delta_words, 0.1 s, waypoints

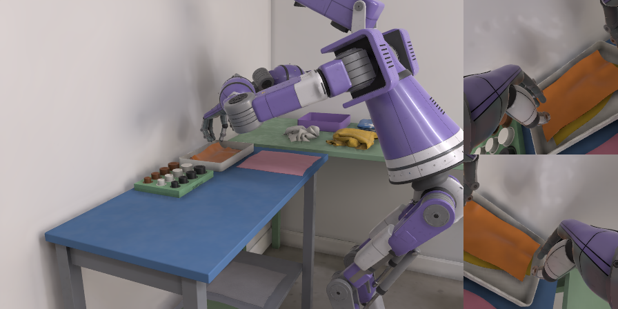R 14 378 1721, 0 100 1, -91 -1 41, 7, tips 15 32 124, 15 62 126, 6 44 74, -10 40 66. L -63 379 1559, 0 100 0, 88 0 -48, 18, tips 15 -30 124, 21 -64 125, 4 -63 125, -13 -64 122. Base. Camera 484, -1 27 96, 100 2 0

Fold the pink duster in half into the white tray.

R right 19 down 1 near 4 open 19t500485500i499514500m500500500r500500500 L right 18 down 1 near 6 tipaway 0 open 24t500513500i500487500m500487500r500489500 B500500500
